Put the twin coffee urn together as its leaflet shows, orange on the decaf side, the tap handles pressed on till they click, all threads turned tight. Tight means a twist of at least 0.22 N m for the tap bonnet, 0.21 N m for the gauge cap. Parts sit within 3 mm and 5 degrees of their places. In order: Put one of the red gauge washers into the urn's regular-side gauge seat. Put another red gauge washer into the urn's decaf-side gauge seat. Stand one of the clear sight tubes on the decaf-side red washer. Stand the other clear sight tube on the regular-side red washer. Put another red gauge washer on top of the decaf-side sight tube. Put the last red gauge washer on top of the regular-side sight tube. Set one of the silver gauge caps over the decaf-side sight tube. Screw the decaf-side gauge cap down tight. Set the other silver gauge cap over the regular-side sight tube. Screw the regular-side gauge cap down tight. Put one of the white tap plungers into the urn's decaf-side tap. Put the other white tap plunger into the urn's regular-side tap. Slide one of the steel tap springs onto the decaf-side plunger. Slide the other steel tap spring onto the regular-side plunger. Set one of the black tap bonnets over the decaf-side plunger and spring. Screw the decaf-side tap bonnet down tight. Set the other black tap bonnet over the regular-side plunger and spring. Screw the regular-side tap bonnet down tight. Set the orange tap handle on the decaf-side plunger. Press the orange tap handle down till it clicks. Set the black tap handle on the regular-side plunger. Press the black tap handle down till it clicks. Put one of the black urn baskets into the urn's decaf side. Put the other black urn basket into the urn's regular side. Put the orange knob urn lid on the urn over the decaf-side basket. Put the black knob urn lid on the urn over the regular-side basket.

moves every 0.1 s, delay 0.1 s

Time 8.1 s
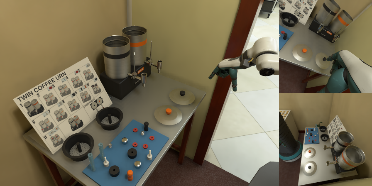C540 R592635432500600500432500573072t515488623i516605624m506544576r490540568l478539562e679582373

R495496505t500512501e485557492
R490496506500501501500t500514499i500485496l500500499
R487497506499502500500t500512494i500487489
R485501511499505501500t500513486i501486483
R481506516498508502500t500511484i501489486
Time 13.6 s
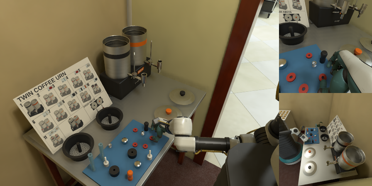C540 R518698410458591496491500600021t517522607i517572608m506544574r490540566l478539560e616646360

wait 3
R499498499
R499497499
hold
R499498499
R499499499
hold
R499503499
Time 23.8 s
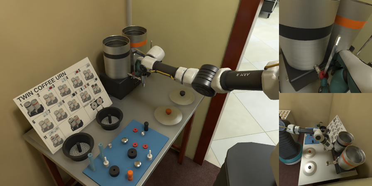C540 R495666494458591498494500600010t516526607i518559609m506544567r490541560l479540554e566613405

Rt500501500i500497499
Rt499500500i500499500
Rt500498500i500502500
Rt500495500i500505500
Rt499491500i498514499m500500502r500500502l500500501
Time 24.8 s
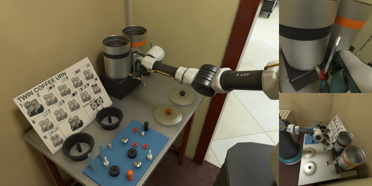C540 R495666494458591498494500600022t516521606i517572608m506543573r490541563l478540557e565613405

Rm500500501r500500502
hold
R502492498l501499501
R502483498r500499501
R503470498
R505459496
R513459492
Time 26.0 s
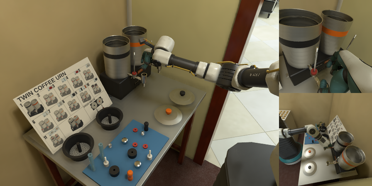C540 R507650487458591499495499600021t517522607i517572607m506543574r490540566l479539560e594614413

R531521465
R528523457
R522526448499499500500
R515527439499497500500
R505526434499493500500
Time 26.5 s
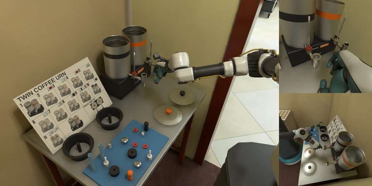C540 R522661469458591498494499600021t517522607i517572607m506543574r490540566l479539560e619601417

R497524433499488500500
R490521434499483500500
R485520435500480500500
R482520435500478500500
R480521435500477500500
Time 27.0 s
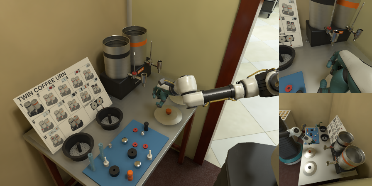C540 R521673437459591489474500596021t517522607i517572607m506543574r490540566l479539560e626619403

R480523436499477500500
R481527438499479500500
R483532445500482500500
R486536454500486500500
R491533469500491500500
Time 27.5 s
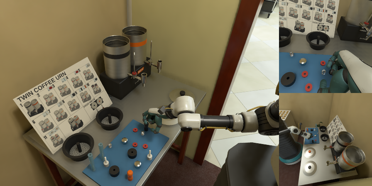C540 R512685406466591475442500581021t517522607i517572607m506543574r490540566l479539560e621640376

R495527483
R498515494500498500500
R499506498
hold
hold
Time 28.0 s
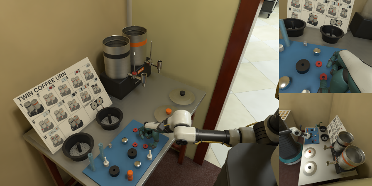C540 R509697398468591472435500576021t517522607i517572607m506543574r490540566l479539560e617645365

hold
hold
hold
R499500501
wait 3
R499507500
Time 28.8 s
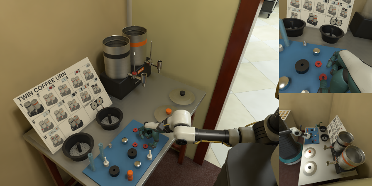C540 R509697398468591472435500576021t517522607i517572607m506543574r490540566l479539560e616645366

R499514500
R499519499
R499518499
R500512499
R500504499
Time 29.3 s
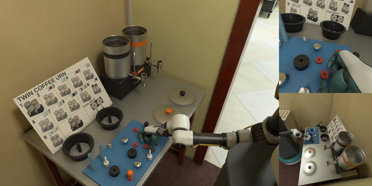C540 R509705398468591472435500576021t517522607i517572607m506543574r490540566l479539560e614646364

hold
hold
Rt500505500i500495500
hold
hold
Ri500495501
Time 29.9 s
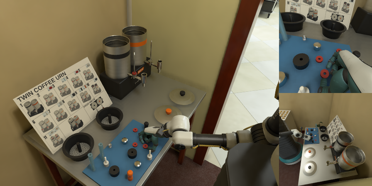C540 R509705398468591472435500576015t517526607i517568607m506543574r490540566l479539560e614646363

hold
Rt500497500i501495500
Rt500496500i501494500
Ri501494500
Ri500495500
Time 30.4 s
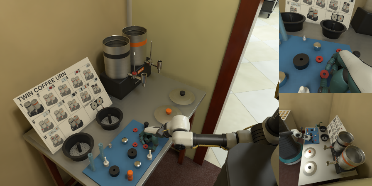C540 R509705398468591472435500576013t517524607i518562608m506543574r490540566l479539560e614646363

Ri500494500
Ri501494500
Ri500499499
Rt500504499i500498498m500500499
Rt501507498i501496496m500500497r500500497l500500497
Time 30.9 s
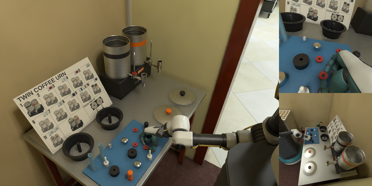C540 R509705398468591472435500576012t517523607i519557609m506543574r490540566l479539560e614646364

Rt500506498
Rt500504498m500500497r500500497l501500497
Rm500500497r500500497l501501497
Rm500500497r500500497
hold
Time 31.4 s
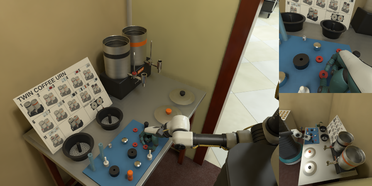C540 R509705398468591472435500576011t518526607i518559609m506543570r490540562l479540555e614646363

R499498500m500500497r500500497l500500498
R499491500
R499480502
R499465510m500500497r500501498l500501498
R499455521
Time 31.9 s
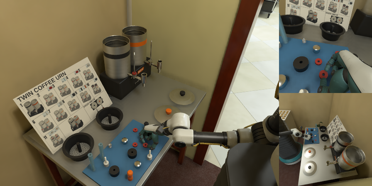C540 R509700399468590472435500576010t518526607i518559609m506543566r490540558l479540553e615645365

R499453536
R499456548t499502498m500501498r499501499l500501499
R498461557
R498464560500501500500
R498467561500505500500m500501500r500502499
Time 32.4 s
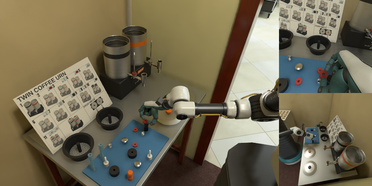C540 R509680420468591472435500576011t517526607i518559609m506544563r490541556l478542551e618633390

R498467561501509500500
R499468561501512500500
R499468561501514500500
R499467562500516500500
R499468561500516500500
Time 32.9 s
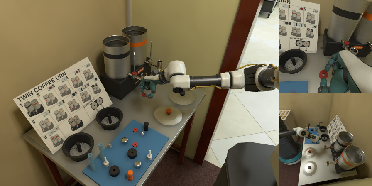C540 R508665451464591478449500586011t517526607i518559609m506545563r490543556l478542551e615614410

R499470556501514500500
R500473551501511499500
R500478539
R500484527500503500500
R500491512
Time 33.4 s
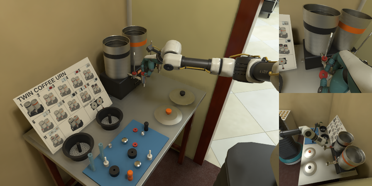C540 R507653476461591485465501594011t517526607i518559609m506545563r490543556l478542551e605608416

R500496503
R500498499
hold
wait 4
R501498497
hold
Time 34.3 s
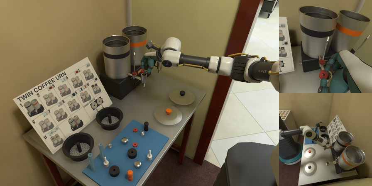C540 R507652478460591485466500594011t517526607i518559609m506545563r490543556l478542551e603608416

hold
R500498499
hold
B503497499
B511487495
B520474489
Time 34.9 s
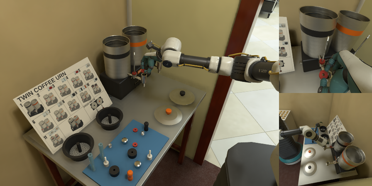C540 R507651478460591485466500594011t517526607i518559609m506545563r490543556l478542551e603608417

B527466486
B527465486
B523471488
B513484493
hold
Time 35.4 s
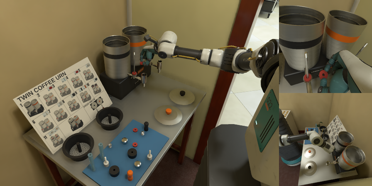C540 R506653502460590486470501595011t517526607i518559609m506545563r490543556l478542551e600608434

hold
hold
hold
hold
hold
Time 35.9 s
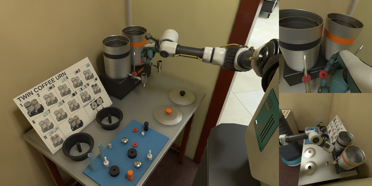C540 R507650499460591488470500595011t517526607i518559609m506545563r490543556l478542551e600608435

hold
hold
hold
hold
R499490499500501500500
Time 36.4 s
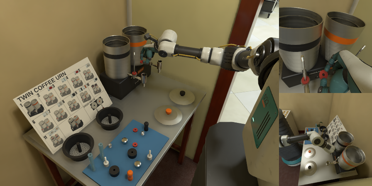C540 R506652501460591487470500595011t517526607i518559609m506545563r490543556l478542551e600608435

R497482500500503500500i501494497
R492470502500507500500
R489464505500511500500
R494461514500513500500
R505464525500514500500
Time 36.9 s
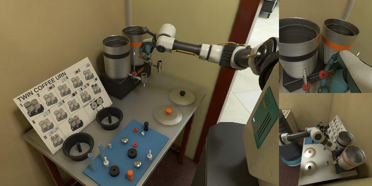C540 R504642502458590490478500598011t517526607i518559609m506545563r490543556l478542551e597606436

R520469537500511499500
R530474544501507500500
R534480544501503500500
R531486539
R523496527
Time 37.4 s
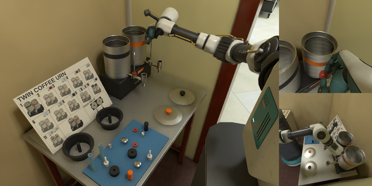C540 R512629520458591497494500600011t517526607i518559609m506545563r490543556l478542551e593599440

R513504515
R506506505
hold
R501499499
hold
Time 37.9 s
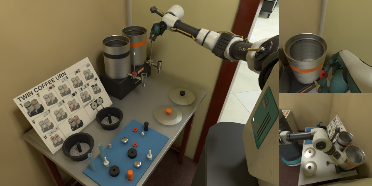C540 R519629529458591497494500600011t517526607i518559609m506545563r490543556l478542551e591597441

hold
hold
hold
Rt499503497
R501497497
hold
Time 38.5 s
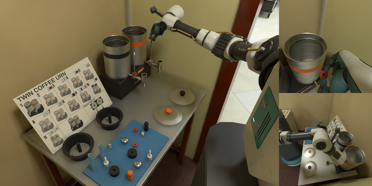C540 R519630529458591497494500600011t517526607i518559609m506545563r490543556l478542551e590597440

hold
hold
R502500498
R503501498
R503504498
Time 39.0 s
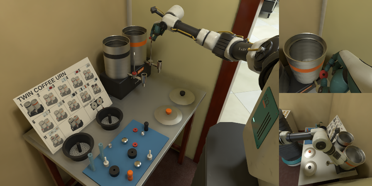C540 R519630529458591497494500600011t516526606i518559609m506545563r490543556l478542551e591597441

R502505498
R501507498
R501508498
R501512497
R501517497
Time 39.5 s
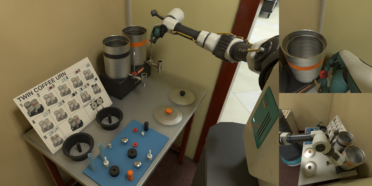C540 R520634529458591497494500600011t516526606i518559609m506545563r490543556l478542551e591598440

R500527498
R500536498
R500543498
R500544498
R500542497
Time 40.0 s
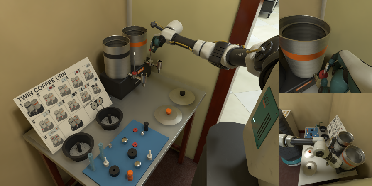C540 R520650529458591497494500600011t516526606i518559609m506545563r490543556l478542551e587605437

R500535497
R500526498
R500517498t501502499
R500507498
R500501497
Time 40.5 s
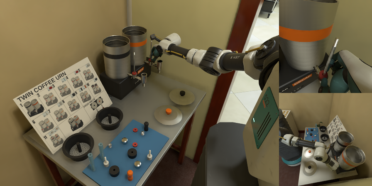C540 R520665529458591497494500600011t516526606i518559609m506545563r490543556l478542551e578609433

hold
hold
hold
Rt500501499i500497499
Rt501500500i500499500
Rt500498500i500502500
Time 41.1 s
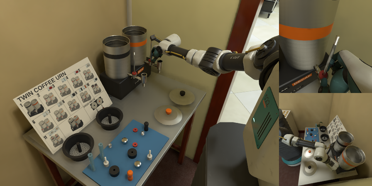C540 R520666529458591497494500600011t516526606i518559609m506545563r490543556l478542551e578610433

Rt500495502i500505500
Rt499491500i499514499m500499503r500499502l500499501
Rt500495500m500499506r500497503l501497503
Rt501500499i499508499r500498506l501498505
Rt501503499m500500506r500499504l500499504
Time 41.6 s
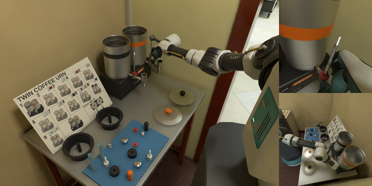C540 R519666529458591497494500600024t516519607i517572608m506544567r490541558l479540553e577610433

Rm500500505r500500503l500500502
Rm500499505r500500502l500501503
Rr500500502
Rr500500502
R501492498r500500502l500500502
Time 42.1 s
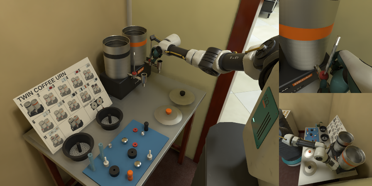C540 R520666529458591497494500600021t517522606i517573608m506543574r490541563l478540558e577610433

R501483497r500500502
R501469498r500500502
R502453497500498500500l501499501
R500439497500495499500
R499431495500491498500
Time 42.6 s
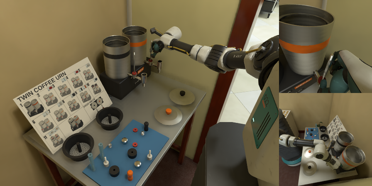C540 R520653529458591497493500600021t517522606i517573608m506543574r490541566l479539560e584608435

R496428492500488498500
R493430487500486498500
R488439481500485498500
R482456473500485498500
R476481465500486498500
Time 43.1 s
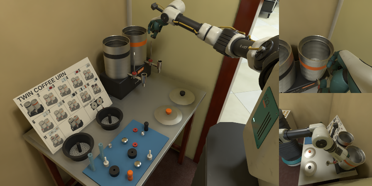C540 R516622524463592489472500596021t517522606i517573608m506543574r490541566l479539560e592593442

R472505458501485498500
R472528454501484498500
R476542454501485498500
R486549461500487498500
R499551471500490499500
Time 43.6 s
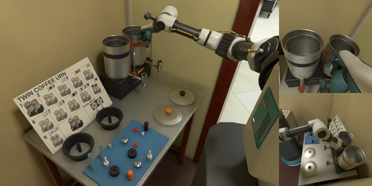C540 R504631504470594482449500586021t517522606i517573608m506543574r490541566l479539560e594597441

R508545482500494500500
R510534490
R507520494500499500500
R504508496
hold
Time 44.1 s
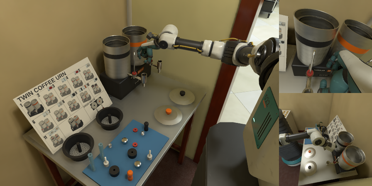C540 R506649497472594480443500582021t517522606i517573608m506543574r490541566l479539560e600603438

hold
hold
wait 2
R500499499
R500499500
hold
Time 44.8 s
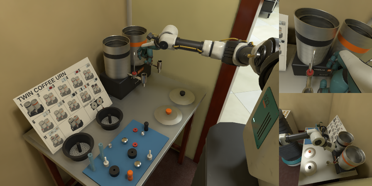C540 R506649497472594480443500582021t517522606i517573608m506543574r490541566l479539560e600603438

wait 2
Rt500499502i500501502m500500501
Rt501495509i500507510m499501512
Rt501484516i501520517m498510532
Rt499473515i504526514m499538547
Rt500473509i506524506m501560539
